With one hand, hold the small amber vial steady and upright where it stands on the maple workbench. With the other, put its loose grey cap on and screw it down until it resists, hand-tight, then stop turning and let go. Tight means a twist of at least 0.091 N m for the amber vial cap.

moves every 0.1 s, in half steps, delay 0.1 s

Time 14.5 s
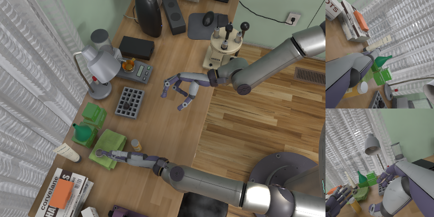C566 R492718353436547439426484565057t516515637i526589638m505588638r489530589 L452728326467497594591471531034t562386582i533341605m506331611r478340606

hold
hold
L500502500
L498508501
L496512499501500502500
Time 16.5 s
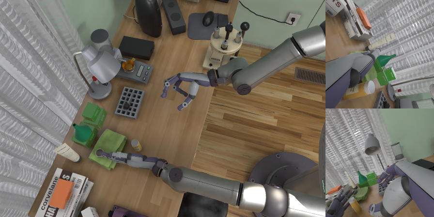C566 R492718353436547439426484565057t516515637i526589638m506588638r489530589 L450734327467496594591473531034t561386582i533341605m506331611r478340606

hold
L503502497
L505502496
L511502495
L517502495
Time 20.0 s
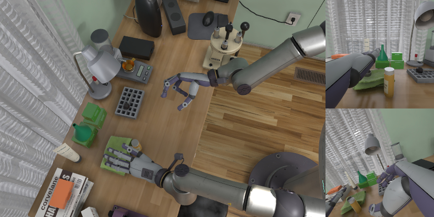C566 R492718353436547439426484565057t516515637i526589638m505588638r489530589 L456745314470570565592539500034t561386582i533341605m506331611r478340606

L475518484474504512500
L485510492
hold
hold
L500502500498500501500
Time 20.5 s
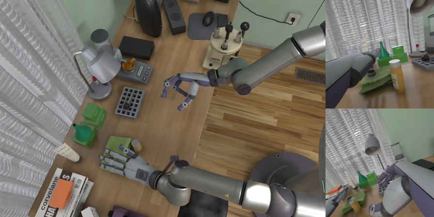C566 R492718353436547439426484565057t516515637i526589638m505588638r489530589 L451749310466579551588546488034t561386582i533341605m505331611r478340606

hold
hold
Lm500506507
Lm500507507
Lm500507507
Lm500507507
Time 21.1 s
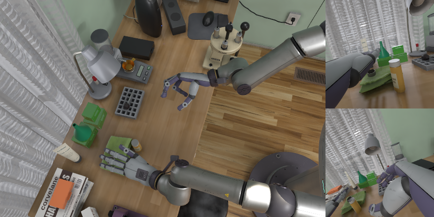C566 R492718353436547439426484565057t516515637i526589638m506588638r489530589 L451749310466579550588546488031t561386582i533341605m506335616r478340606

Lm500508507
Lm500508506
Lm500508506
Lm500508506
Lm500508505
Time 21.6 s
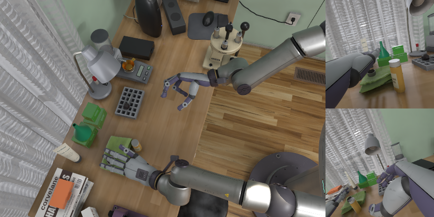C566 R492718353436547439426484565057t516515637i526589638m506588638r489530589 L451749310466579551588546488026t561386582i533341605m505346625r478340606

Lm500508505
Lm500509505
Lm500509505
hold
L496502493501500502500m500504502
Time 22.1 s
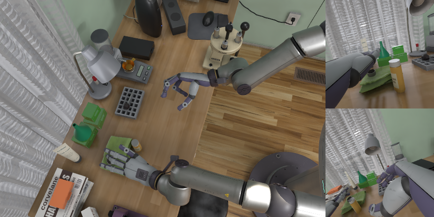C566 R492718353436547439426484565057t516515637i526589638m506588638r489530589 L451749310466579551588546488019t561386582i533341605m505359633r478340606

L490506488501498502500m500503501
L490512488501498502500
L493514496501498502500m500502500
L496514499m500502500
L497514503m500502500
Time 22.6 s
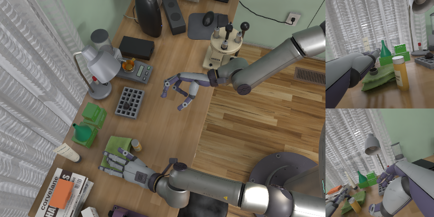C566 R492718352436547439426484565057t516515637i526589638m506588638r489530589 L449751308464578550588547489017t561386582i533341605m506365636r478340606

L498512499m500503500
L499512498m500503500
Lm500503501
Lm500505501
Lm500507502
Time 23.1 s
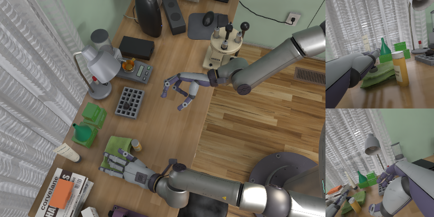C566 R492718353436547439426484565057t516515637i526589638m506588638r489530589 L449754308464578550587547490015t561386582i533341605m506368635r478340606

Lm500507502
Lm500507502
Lm500506501
hold
Lm500502500
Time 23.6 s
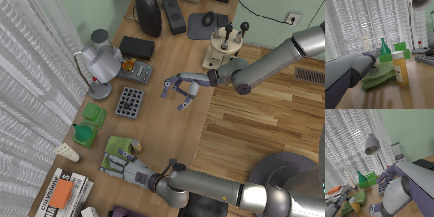C566 R492718353436547439426484565057t516515637i526589638m506588638r489530589 L449754308463578550587547490012t561386582i533341605m506374637r478340606

Lm500499500
Lm500497499
Lm500495499
Lm500495499
Lm500497500
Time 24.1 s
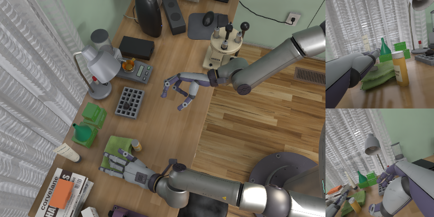C566 R492718353436547439426484565057t516515637i526589638m506588638r489530589 L449754308464578550587547489013t561386582i533341605m505372636r478340606

L500500500m500500501
Lm500504501
Lm500505501
hold
Lm500504501
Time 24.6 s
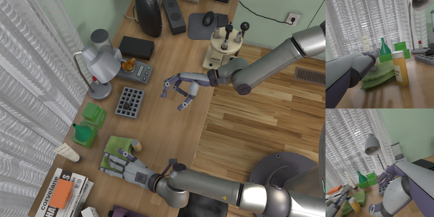C566 R492718353436547439426484565057t516515637i526589638m505588638r489530589 L449754308464578550587547490013t561386582i533341605m506371636r478340606

hold
Lm500503500
Lm500502500
Lm500501499
Lm500499500
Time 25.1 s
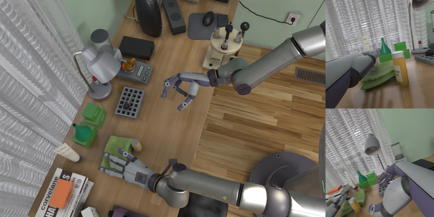C566 R492718353436547439426484565057t516515637i526589638m506588638r489530589 L449754308464578550587547490012t561386582i533341605m505374636r478340606

Lm500498500
Lm500499501
hold
Lm500501501
hold
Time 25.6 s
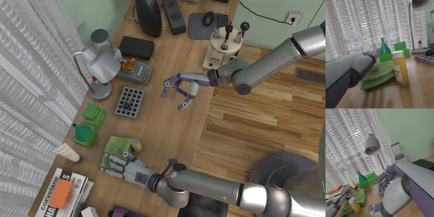C566 R492718353436547439426484565057t516515637i526589638m506588638r489530589 L449754308464578550587547490013t561386582i533341605m506372636r478340606

L502500499m500502501
L506498498499502498500m500502500
L511496495498502494500
L515496494497502490500m500500499
L515494496496502487500
